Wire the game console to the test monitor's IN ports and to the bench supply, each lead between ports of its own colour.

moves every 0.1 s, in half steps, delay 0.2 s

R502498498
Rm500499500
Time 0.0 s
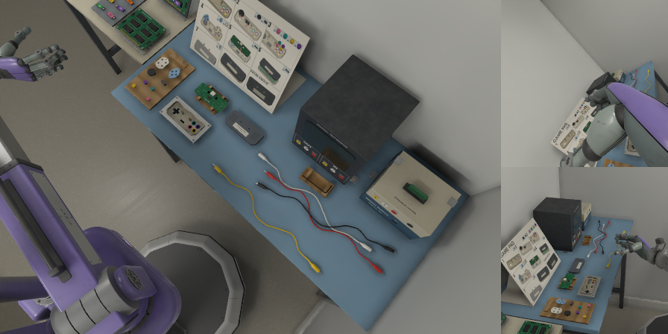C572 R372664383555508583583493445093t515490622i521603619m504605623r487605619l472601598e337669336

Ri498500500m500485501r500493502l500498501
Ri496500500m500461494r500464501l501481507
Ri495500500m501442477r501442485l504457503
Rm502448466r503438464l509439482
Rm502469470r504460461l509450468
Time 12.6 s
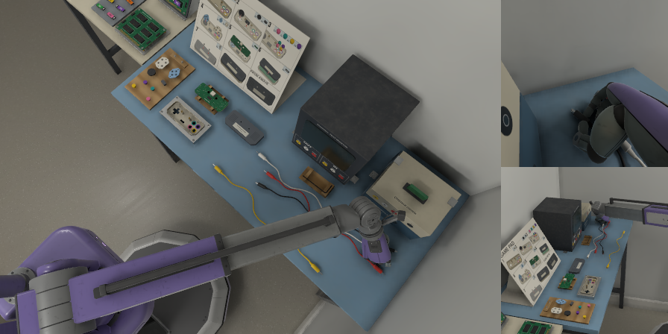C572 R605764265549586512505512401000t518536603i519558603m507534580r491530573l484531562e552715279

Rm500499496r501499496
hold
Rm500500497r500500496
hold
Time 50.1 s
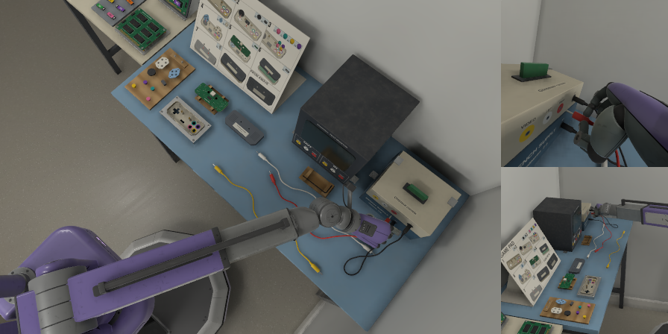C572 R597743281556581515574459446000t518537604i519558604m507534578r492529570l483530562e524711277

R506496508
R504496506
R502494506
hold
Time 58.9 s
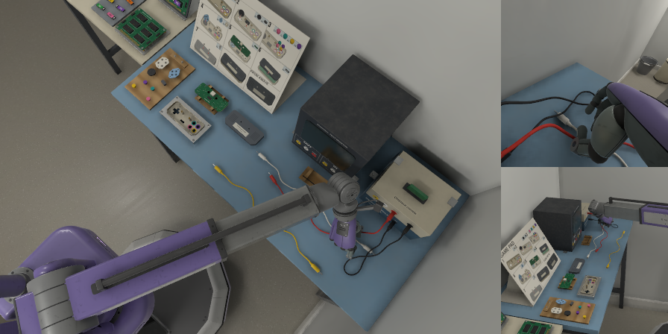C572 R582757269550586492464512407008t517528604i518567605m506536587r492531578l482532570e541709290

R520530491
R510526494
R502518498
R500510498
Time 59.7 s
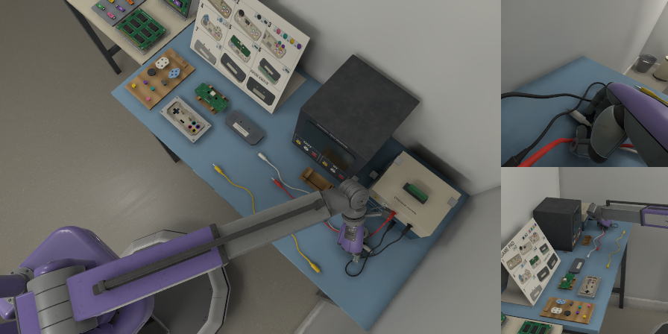C572 R587764267550586490462512408007t518528604i518565603m506536587r492531578l482532570e546715289

Rt499504500i500497501
Ri500497501
Rt500503499i501497500
Rt500504499i501496500
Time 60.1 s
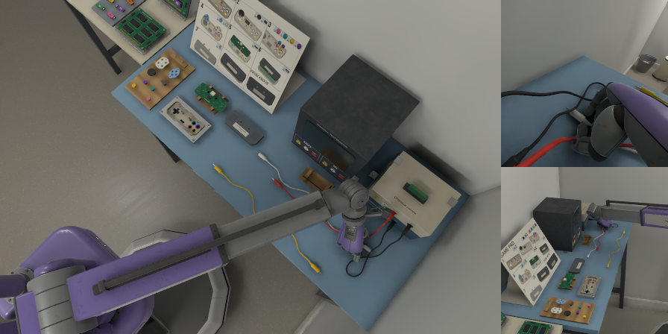C572 R587764267550586491462512408001t518532605i519561604m506536587r492531578l482532570e547715289

Ri500496499
Rt499504500i500496500
Rt499504500i500496499
Rt499501499i500499499m500500499
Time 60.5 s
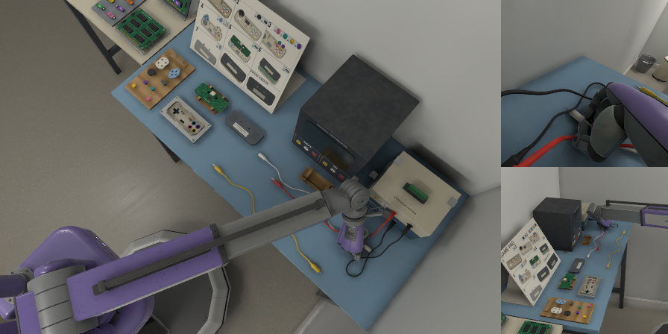C572 R587764267549587491462512408000t518535604i519557603m506536587r492531578l482532570e547715289

Rt500505497i501496497m500499497r500499496l501500498
Rm500498496l501499496
Ri501496498m500498496r500499496l502499496
Rm500498496r500499496l502499496
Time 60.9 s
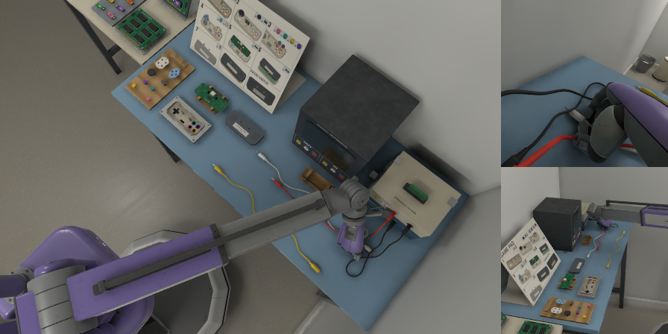C572 R587764267549587491462512408000t518536604i519556603m506535585r491531577l482532568e547715289

Rm500498496r500499496l501499496
Rm500499496r500499496l501499496
R500504500m500499497
R500502500t499501498i500499499m500500499r500500499l500500501
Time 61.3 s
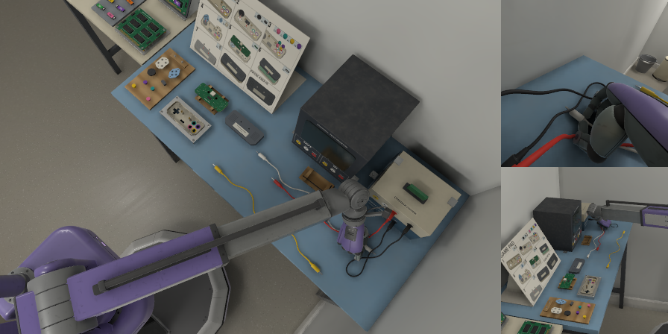C572 R587764267550586491462512408000t518536604i520556603m506533580r491530573l483530563e547715289

R500500500t499497500i499505501m500501503r500501503l500500503
R504498500502506500500t499493501i498509502m500503507l499502506
R508498498502512502500t499493502i498509503r500501503
R510500498502514502500t500494501i499507502m500503504r500501504l499502504
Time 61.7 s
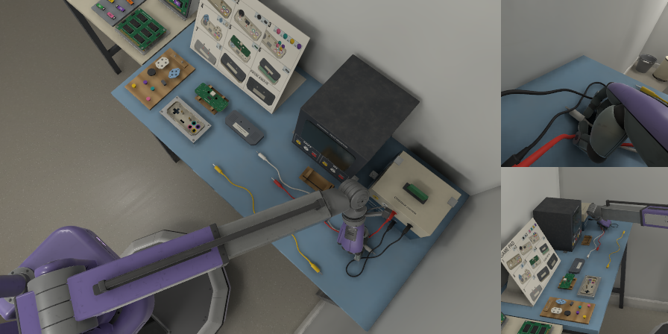C572 R587764267549586490460512409001t518532605i519561604m507535583r491531575l483531566e547715289

R510504498500514502500t500497499i499506502m500501503
R506506498t500498498i499506502l500501502
R504506498i499506502l500500503
Rt499502499i499502502l500500502
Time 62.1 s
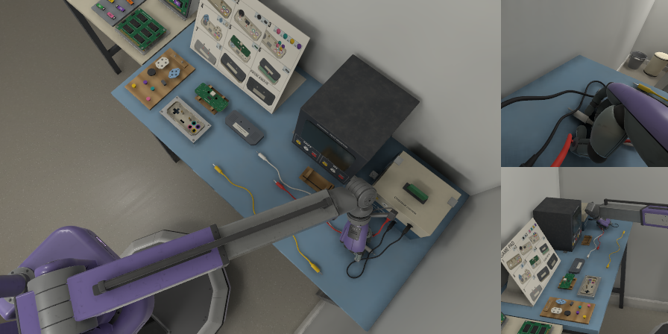C572 R589764267547587486453512412007t518528604i518563603m507536587r491531578l482532569e552715290

Rt500505500i500498502
hold
Rt500504500i500497501
Rt500504500i500497501
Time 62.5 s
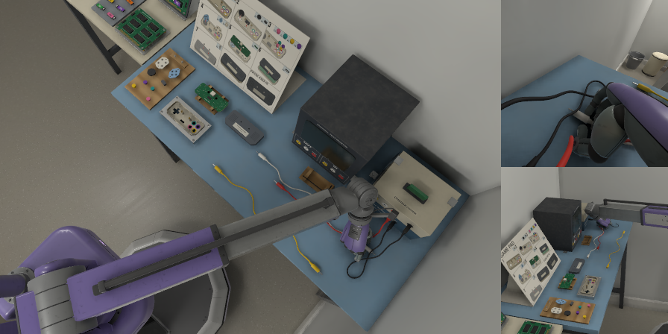C572 R589764266547587486453512412003t518531604i519561603m507536587r491531579l482532570e552715290

Ri500497500
Rt500504500i501496500
Rt500501500i500500501
Rt500503498i500498499m500500498r500500498l501500499
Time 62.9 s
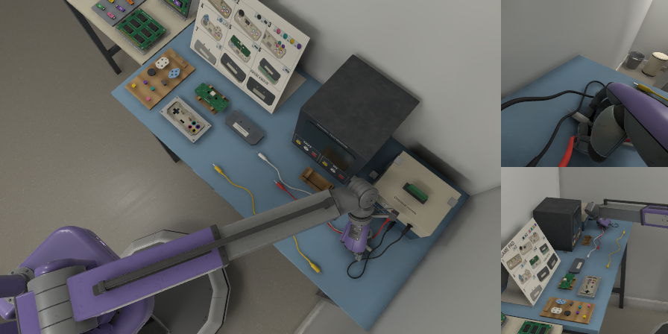C572 R589764266547587486453512412000t518534604i519558603m507536587r491531579l482532570e552715290

Rt500505498i500496498m500498496r500499496l501499496
Rm500498496l502499496
Ri501496498m500498496r500499496l501499496
Rt500504498i501496498m500498496r500499496l501499496
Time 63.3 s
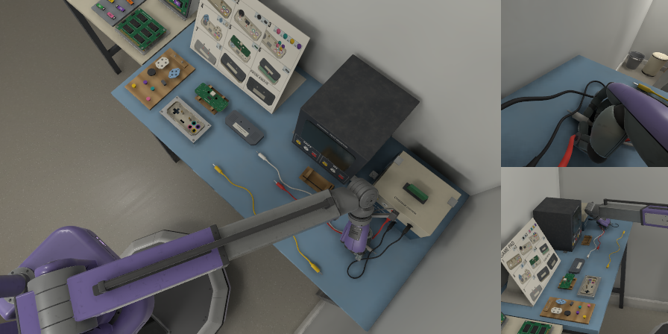C572 R589765267547587487453512412000t518535604i519557603m507535584r491531576l483531567e552715290

Rm500498496r500499496l501499496
Rm500499496r500499496l501500496
Rm500499496r500499496
R500502500t500505497i501494497m500499496r500499496l500500498
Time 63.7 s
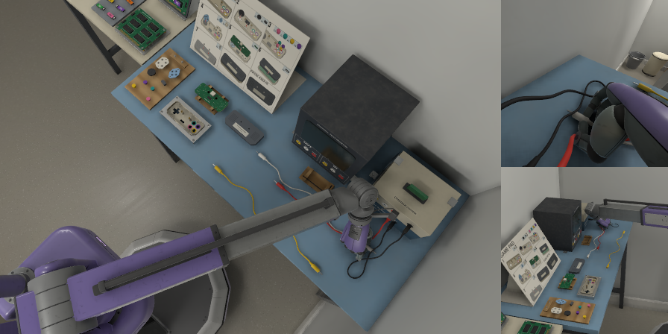C572 R589765267547587487453512412000t518536604i519557603m507533578r492530571l484531561e552715290

R498498500m500499496r500499496l500500498
R494490500m500499496r500499496l500500498
R490480502r500500496l501500498
R484466505m500500497r500500496l500501498
R478452505500496498500t500502498i500496498m500501498l500501500
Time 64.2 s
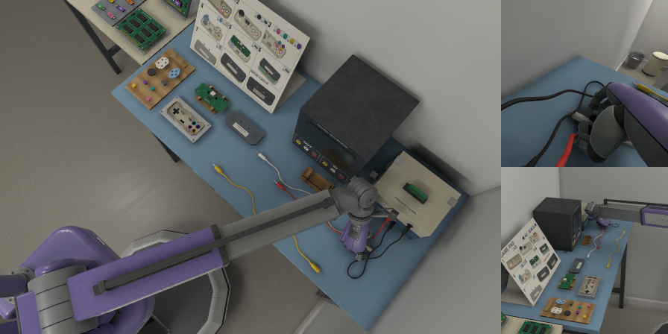C572 R588763267547587487453512412000t518537604i519557603m507531574r492529568l483530558e551714290

R472440501500490496500t500502499i500497499m500501501r500501499l500500503
R470432495500482494500m500501503r500501501l500500505
R470430489500476492500i501496498m500501504r500501502
R469430483498470490500m500501504l500500504
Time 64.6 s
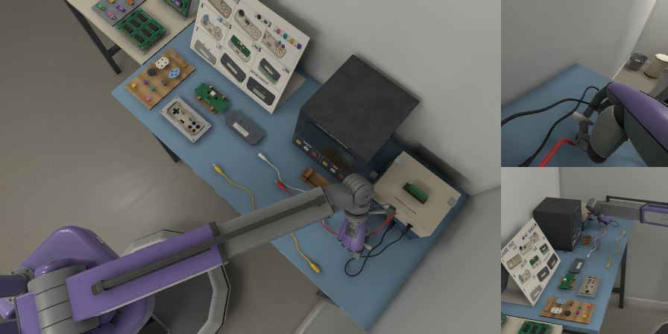C572 R583752267550586490460513409000t518537604i519558604m507532573r492529567l483531559e543704289

R471434481494464488500m500501502
R475440485492462488500t500503497i501495497r500500499l501500501
R482450491490462488500t500504497i501494497m500500498r500500497l501500499
R490464496490462490500t500505497m500499496r500499496l501500498
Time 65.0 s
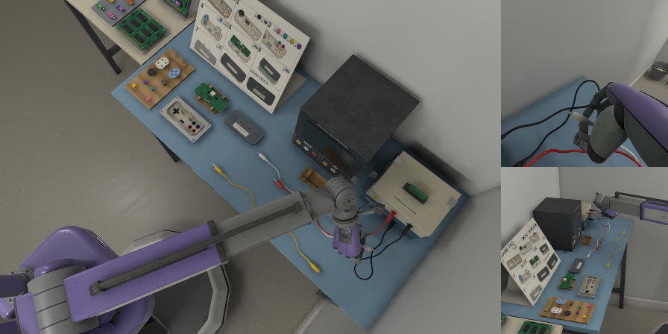C572 R578739265557582500483512402000t518536604i519558604m507533577r492530569l483531562e528695283

R496474502488462492500t500504498m500499496l501500497
R498480506486464495500t500502498i500497498m500500498r500500497l501500500
R498482508484464495500m500500502r499500500l501500502
R498484510482464495500m500501503r499501501l501501504
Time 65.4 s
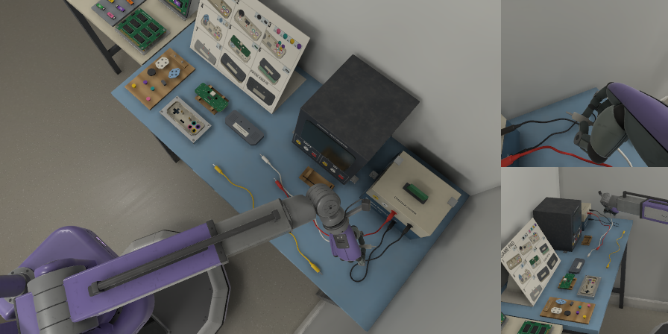C572 R577733266560579509512502401000t517537604i519558604m507533573r492529566l483530559e518693279

R500484508482466495500i501496498m500500503r499500502
R500484508482466493500t500502499
R500484510482466493500m500500502
R500486512480466495500
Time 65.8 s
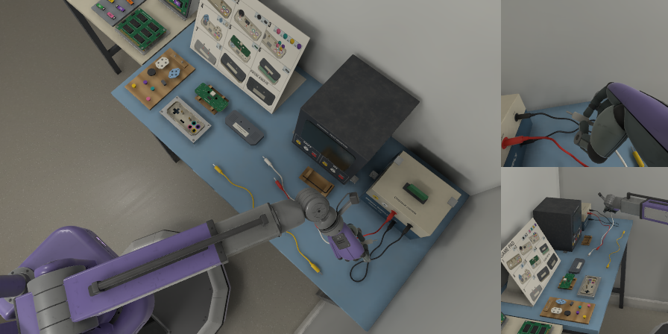C572 R577730267560579513532491406000t517537604i519558604m507533576r492529569l483531561e512694276

R505492514478466495500
R511500518478466497500
R515510525478468497500
R521518531476468499500l500500502
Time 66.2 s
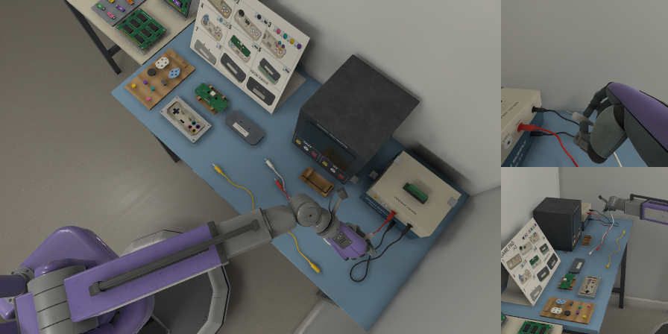C572 R578729270559579515553476418000t517536604i519558604m507533577r492529569l483531562e508696274

R523526535476468499500
R525530535478470499500
R525530535480474499500t500503498l501500501
R527530535484480499500i501495497m500500499r500500498l501500500
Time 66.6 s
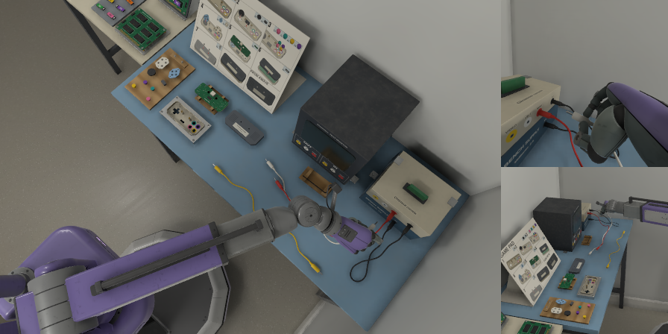C572 R583734277557581514568464437000t517536604i519558604m507533577r492529570l482531562e511702275

R527530533490486498500i500496498m500500498r500500497l501500499
R525526529496492500500t500502498m500500499r500500498l501500500
R519520521r500500499l501500501
R513514514m500500501
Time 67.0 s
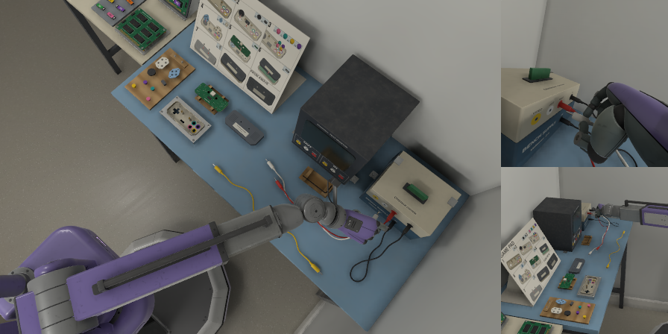C572 R588740284555582513574458448000t517536604i519558604m507533576r492529569l482531561e516707279

R506506508m500500502
hold
R500498500
hold
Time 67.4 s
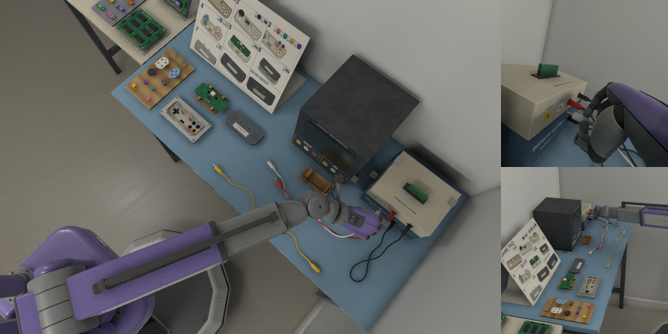C572 R590742286555582514575459448000t517536604i519558604m507533577r492529569l483531562e518709281

hold
R500498502500502498500
R502496506502504496500
R506496510
R508496510
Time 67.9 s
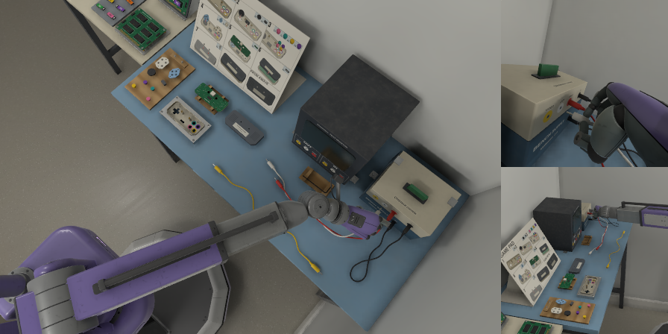C572 R591742286556582513574458447000t517536604i519558604m507533578r492529569l483531562e518710282

R508498508
R506498506
R504498506
R504498506
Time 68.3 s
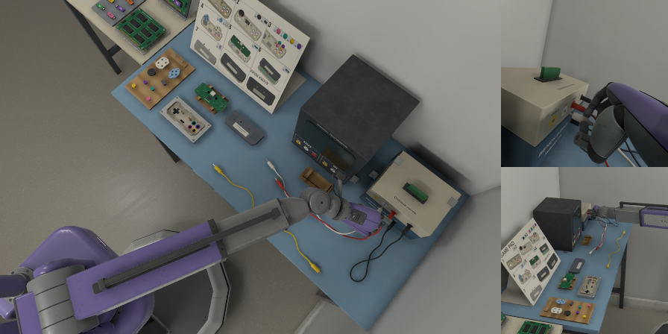C572 R592742288557581513573458446000t517536604i519558604m507533578r492529569l483531562e520710283

R504498504
R502498502
hold
Ri501496498r500501500l501501502
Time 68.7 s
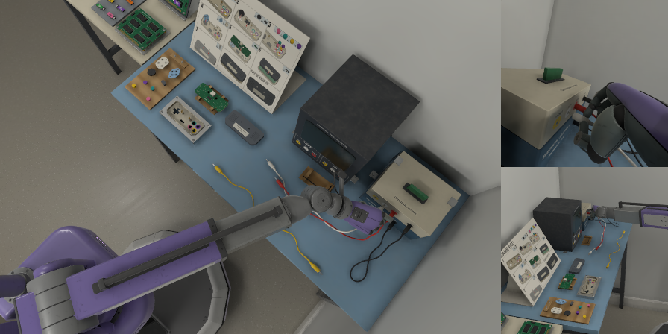C572 R593742289557581513573458446000t517536604i519558604m507533578r492529569l483531562e520710284

Rt500503498i501495498m500500499r500500499l501501501
Ri501495497m500500498r500500498l501500500
Rt501504497i501494497m500500497r500499496l501500498
Rt501510494i502489493r500500497l501500499
Rt502516490i503484489m500500498r500500497l501500499
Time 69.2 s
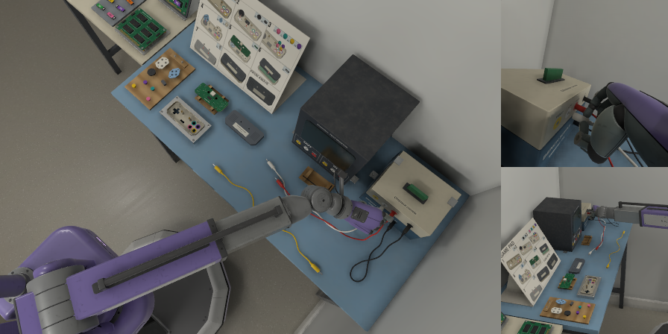C572 R593742289557581513573458446000t517536604i519557604m507533576r492530569l483531562e520710284

Rt502518488i503483487m500500497r500500497l501500499
R500500502t503521485i502482485m500500497r500500496l501500498
Rt504523482i504480483m500500497
Rt504522483i504480484m500500497r499500497l500500498
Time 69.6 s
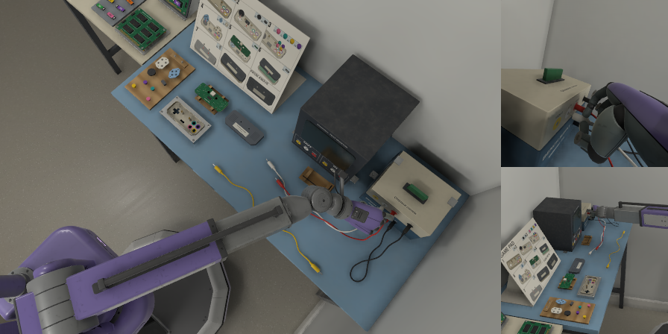C572 R593742289557581513573458446000t517537604i520556603m507533573r492529567l483531559e520710284

R502498502t504520485i504482486
R506498506t503516489i503486490m500499498r499499497l500500498
R510498510t503514490i502487491
R510500512t504516488i503485489l501500500
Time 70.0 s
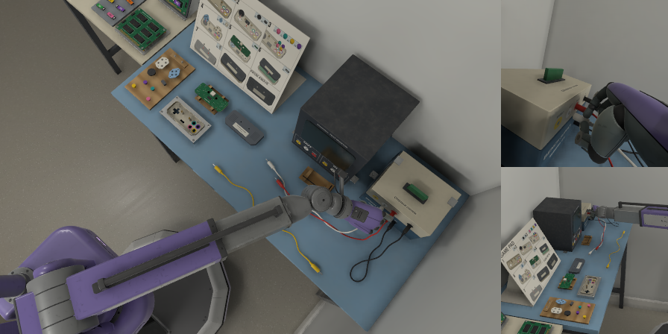C572 R593742290557581513573458446000t516537605i519556604m507533570r492529564l482531557e521710285

R510502512t504518486i504483487
R512502512t504521484i503481485r500501500
R512502512t504523481i504480483
R512504512t504524479i505480483
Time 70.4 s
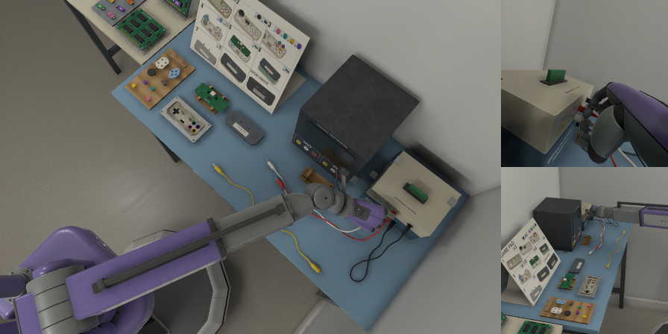C572 R595742291557581513573458446000t517537605i519556603m507532569r492528563l482531556e523710286

R512504512
hold
hold
hold
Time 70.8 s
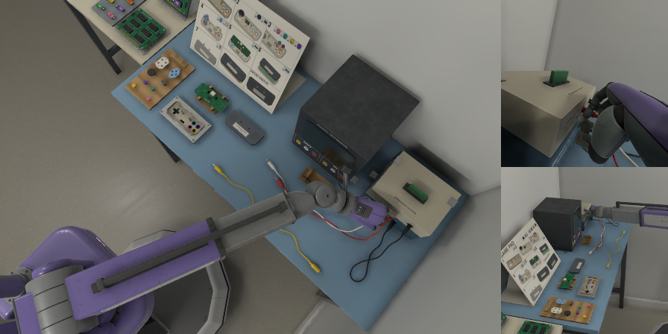C572 R596741293557581513573458446000t516537605i519556603m507532569r492529563l482531556e524710288

R504504502
R498504496
R494502494
hold
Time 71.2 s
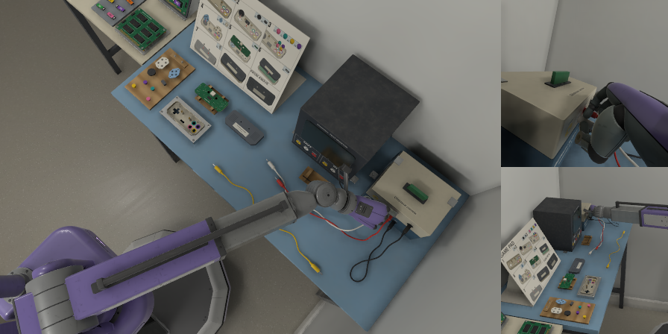C572 R596741293557581513573458446000t516537605i519556603m507532569r492529563l482531556e524710287

hold
hold
Rt503524478i505480485
Rt501514490i502489493
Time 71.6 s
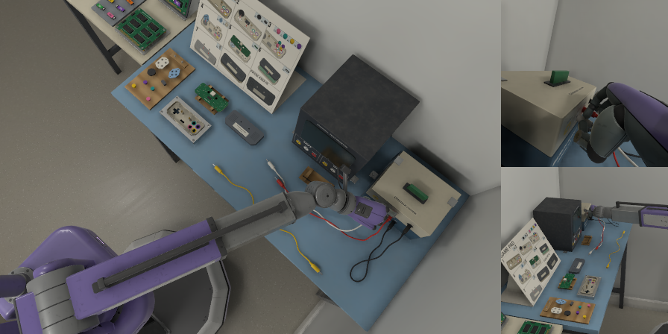C572 R596742292557581513573458446000t519537605i519556603m507532569r492529563l482531556e523710287

R498502496t500500499i500500499l500500499
Rt500499500i500501500l499500500
Rl500500501
R500500496t500498501i500501501l501500501
Rt500498500l501500500
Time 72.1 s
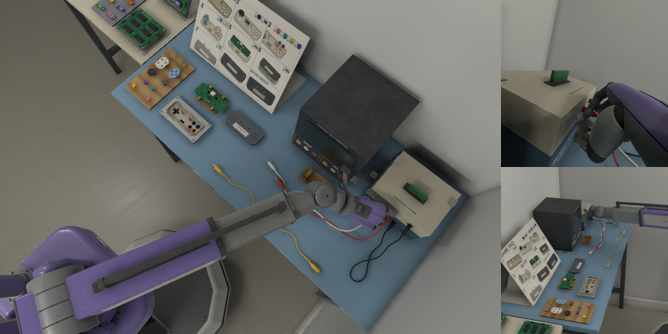C572 R596742292557581513573458446000t519536605i520557603m507532569r492529563l482531556e523710287

Rt499494501i499506501m500500501r500500501l501500501
Rt498493501i498508502m500501508r500500507l501499505
Rt499495500i498508502m499501511r500500506l500500509
Rt499500498i499503501m499502511r500499507l500501510
R496498496m499503510r499502508
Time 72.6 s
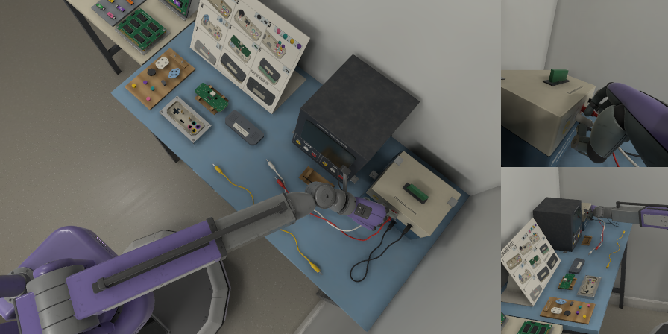C572 R596742292557581513573458446004t518529606i518564605m507532575r492529568l482530560e523710287

R489500486i500498500
R485504481m500502504r499502505l501501502
R483504477m500501503l500501502
R485504483m500501502l500501502
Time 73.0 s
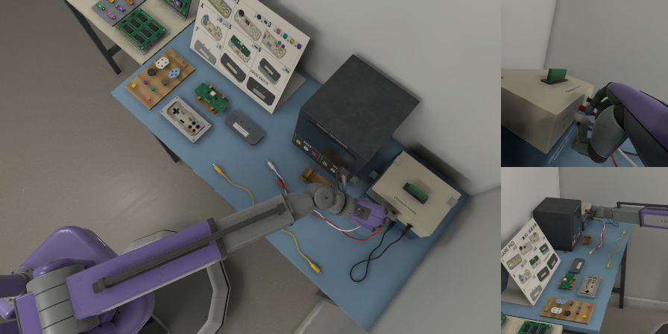C572 R594742290557581513573458446003t517531604i518564605m506535585r491531576l482531567e522710285

R492500490l500501502
Rl500501502
Rt500501500i500498499l500500502
Rt500505500i501495498l500500502
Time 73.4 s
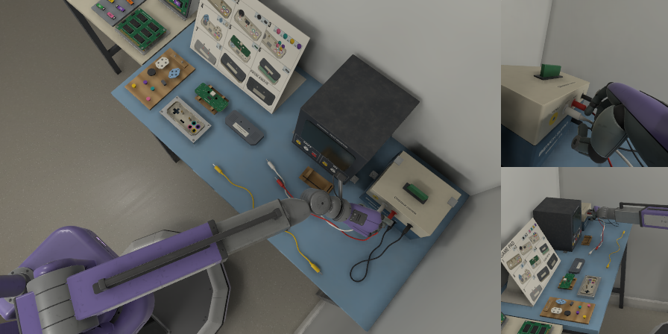C572 R593743288557581513573458446003t517531604i518564605m506536587r491531578l482532569e520711283

hold
Ri501495499
Rt500502500i500496499
Rt500502500i500496499
Rt500502500i500496499
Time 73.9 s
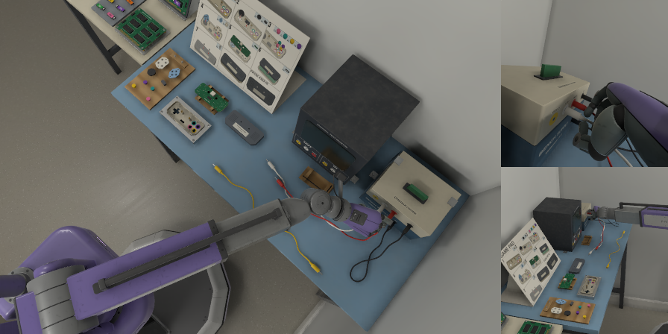C572 R593743288557581513573458446000t517536604i519558604m506536587r491531578l482532570e520711283

Rt500503500i500496499
Rt500501500i500499500
Rt501509494i502491494m500500498r500500498l501500499
Rt503518487i504484487m500498496r500499496l502499496
